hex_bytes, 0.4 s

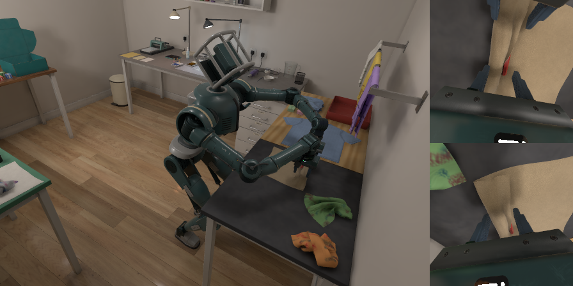R 475 781 923, 10 98 17, -86 0 51, 50. L 526 780 1014, -10 98 -17, -86 0 51, 50. Base. Camera 1592, 4 57 82, 100 -6 0

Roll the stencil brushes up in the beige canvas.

7ED8547A880F8267FD8BA7EA8577AC80B7E68038C5800800800
